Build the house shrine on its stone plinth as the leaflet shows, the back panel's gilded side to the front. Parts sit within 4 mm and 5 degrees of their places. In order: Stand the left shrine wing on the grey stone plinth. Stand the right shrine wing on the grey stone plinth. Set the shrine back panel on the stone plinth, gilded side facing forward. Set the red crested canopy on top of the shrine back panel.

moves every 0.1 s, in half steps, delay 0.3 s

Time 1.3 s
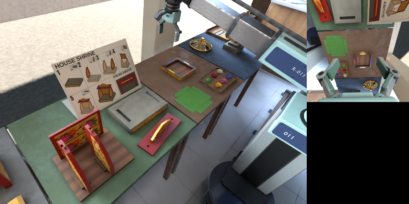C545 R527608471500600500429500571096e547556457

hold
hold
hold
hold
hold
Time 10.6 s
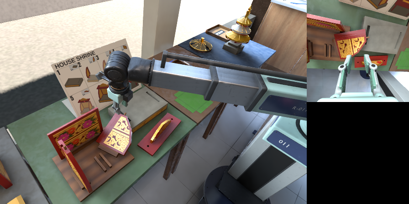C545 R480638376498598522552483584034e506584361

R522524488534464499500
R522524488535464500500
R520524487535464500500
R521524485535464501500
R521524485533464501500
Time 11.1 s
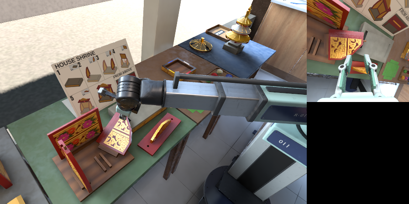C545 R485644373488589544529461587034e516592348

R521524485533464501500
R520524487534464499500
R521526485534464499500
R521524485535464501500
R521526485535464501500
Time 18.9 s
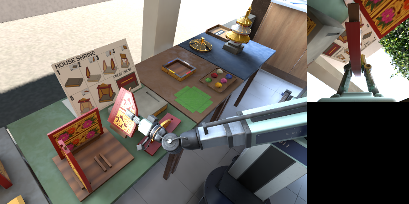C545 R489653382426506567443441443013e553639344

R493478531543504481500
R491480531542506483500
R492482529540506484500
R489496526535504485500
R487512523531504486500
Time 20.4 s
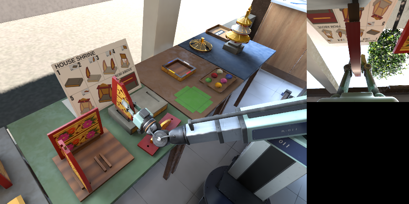C545 R484650395430484569430500429013e546648354

R500506500499504498500
R500504500
hold
hold
hold
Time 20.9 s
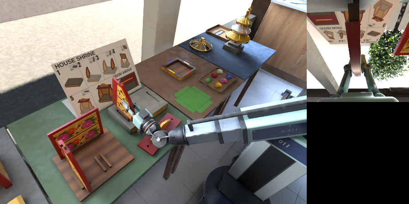C545 R484651395431485571428500430013e545648353

R500500500
R500504500
R500508500
R501510498
R502510499
R503508497
R503506497498500499500
R500504500497500497500
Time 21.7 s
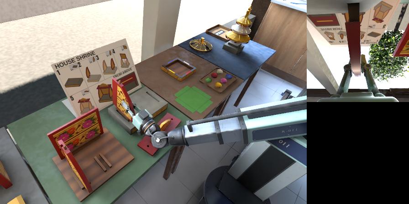C545 R483653395431486571428500431013e545649353

R497506503493500494500
R494506507493500494500
R494508507493500494500
R494510507495500495500
R495512505495500495500
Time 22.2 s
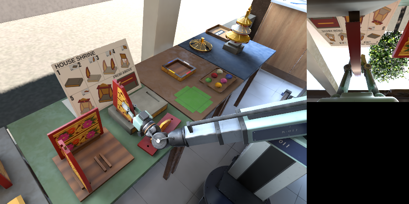C545 R484654395431488572428500431013e545650353

R496514505
R497514503
R499512502
hold
R500504500
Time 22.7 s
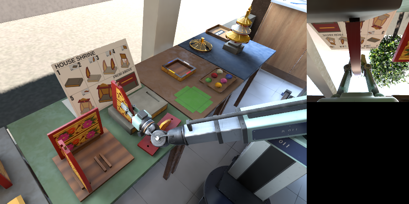C545 R482657396431494572428500431013e544649353

hold
hold
R500500500
hold
hold
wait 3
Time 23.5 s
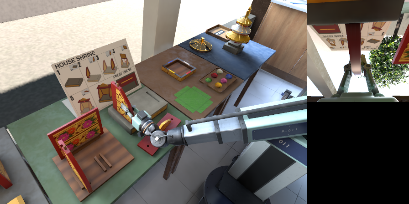C545 R482658396431494572428500431013e544649354

hold
hold
R500500500500500500531
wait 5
R502498499
R511492489
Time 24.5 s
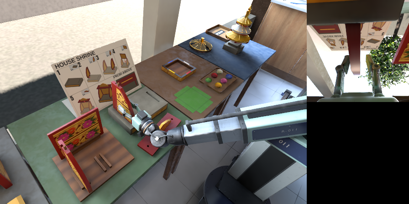C545 R482658396431495572428500431044e544649354

R523482477
R541464457
R551450444499502502500
R546444440492506506500
R526448443487512511500
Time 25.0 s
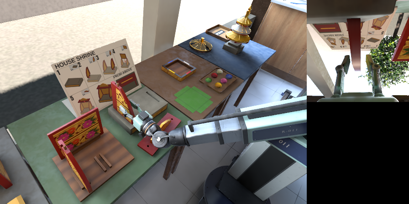C545 R485656394431494572428500431045e545648353

R498456448474522518500
R477464448466530524500
R461466446458536532500
R456466442453540535500
R454464441450542536500
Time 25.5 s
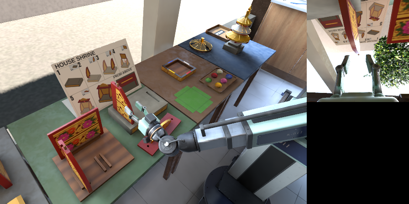C545 R491645382437497578423489437044e551638341

R455462440450544536500
R454464441450544536500
R454466441452544537500
R455468444453544535500
R455472446453546535500
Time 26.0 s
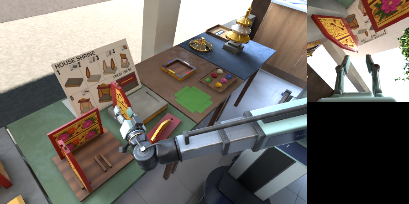C545 R481638370462514591417452472044e530626324

R456474448455548535500
R458478451455550533500
R459482453457550534500
R461484454457550534500
R460486458458552532500
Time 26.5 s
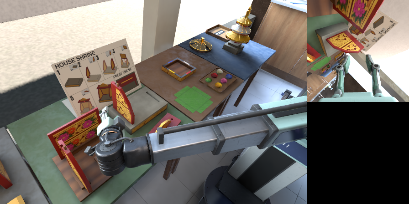C545 R472632359486539591431430520044e507608313

R462488458458554532500
R461492460458554530500
R463494461460554530500
R463496463461556529500
R463496463461556529500
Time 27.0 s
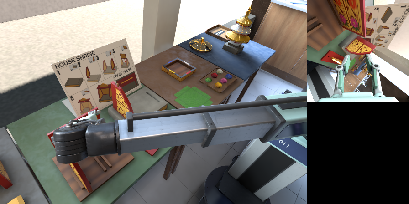C545 R464629349505565576465430562044e487593310

R464498465461556529500
R464498465461556529500
R464498465459556528500
R464498465458558530500
R464498465458558530500
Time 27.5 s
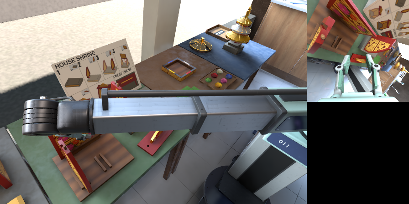C545 R456628341515586550509449585044e473581316

R463498463461556529500
R459502460463552527500
R457510459466548524500
R463514463474538518500
R471514471482526514500
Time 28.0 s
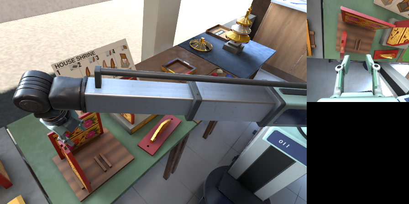C545 R448627334509598517552481583044e468574325

R482508483490514507500
hold
R497500497
hold
hold
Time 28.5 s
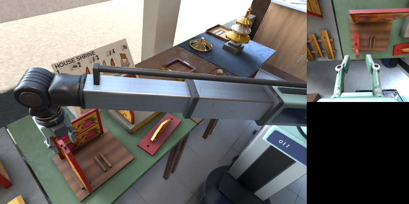C545 R442630327500600500571500570044e467575329

hold
R500514500
R500528500
R499552502
R499570502
R501580502
R502580501
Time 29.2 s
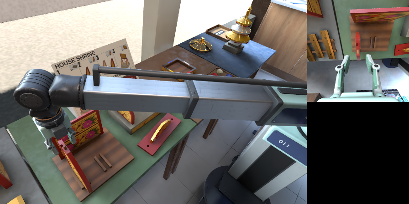C545 R441632327500600500571500570044e466576329

R500562500
R500544500
R500524500
hold
hold
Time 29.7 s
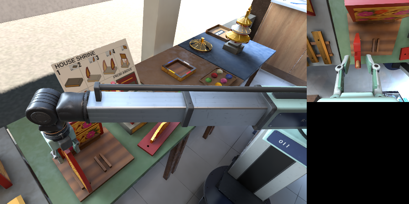C545 R442647327500600500571500570045e466590329

R500498500500500500460
R500498500500500500460
R500500500500500500460
R500500500500500500460
R500500500500500500477
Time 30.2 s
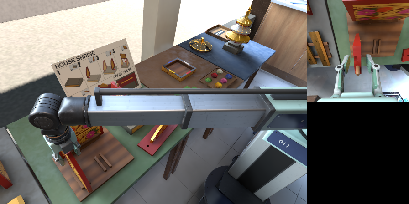C545 R442650327500600500571500570044e467592329

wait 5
R500484500
R500466500
R505442504
R512434508
R532438519
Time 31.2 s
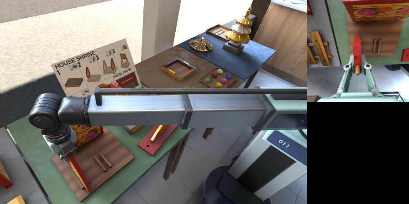C545 R442649327500600500571500570013e467592329

R551452533
R578464549
R595468562
R610468568
R613468571
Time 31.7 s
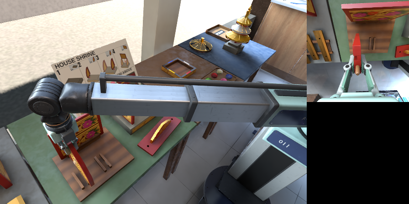C545 R446638330500600500571500570013e471582331

R613470573
R612470573
R612470573
R612470573
R609472576
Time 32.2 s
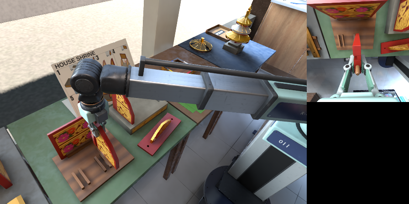C545 R467631344500600500571500570013e493576344

R606474582
R600480588
R593484597
R582490606
R572496614
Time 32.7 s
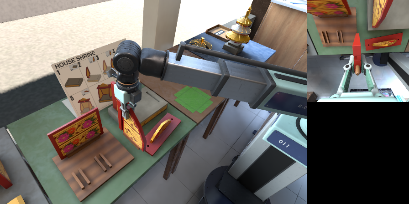C545 R491625360500600500571500570013e516571358

R555504621
R541510628
R525516632
R516518635
R508520635
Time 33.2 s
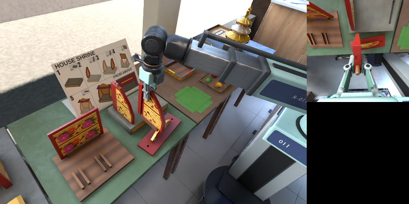C545 R508623382500600500571500570013e532570376

R504520636500498500500
R500522635
R500522633
R499520629
R500520618
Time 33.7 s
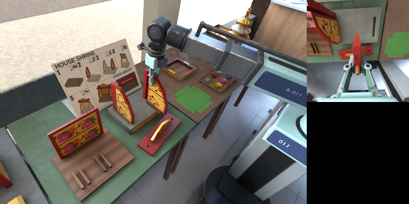C545 R512627410500600500571500571013e534573401

R501524594
R500530566
R500534537
R500534516
R501524504
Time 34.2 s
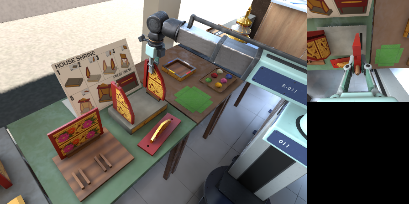C545 R511632437500600499570501571013e533577424

hold
hold
R500498500
hold
hold
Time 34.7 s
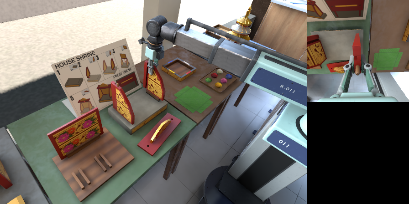C545 R512638441500600500570500571013e533583428

R500500500
R500502500
R500506500
R500510500
R500512500
R500512500
R500512500
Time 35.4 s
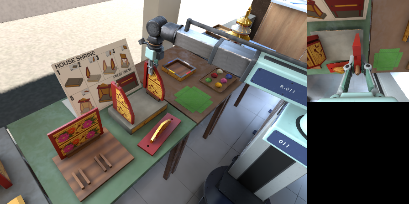C545 R512639441500600500570500571013e533583428

R500514500
R500514500
R500514500
R500514500
R501514498
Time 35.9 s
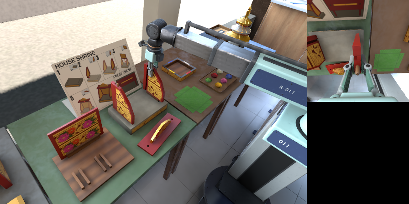C545 R512642441500600500570500571013e533586428

R501510498
hold
hold
R500500500500500500531
R500502500
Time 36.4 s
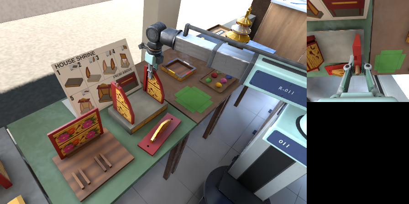C545 R512645441500600500570500571013e533588428

R499500502
hold
hold
hold
hold
R500488500
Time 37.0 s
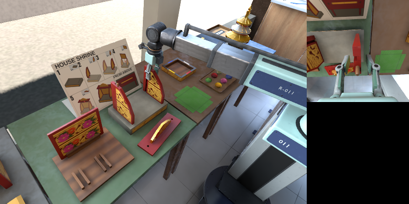C545 R512645441500600500570500571045e533588428

R501470498
R501440498
R501410498
R499398498
R493402494500496500500
R482426484500490500500
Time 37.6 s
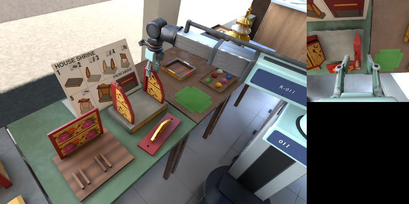C545 R512639441500600500570500571045e533585428

R464454471500482500500
R445476453498472499500
R428488438498462499500
R415492426498456501500
R410494421498452501500
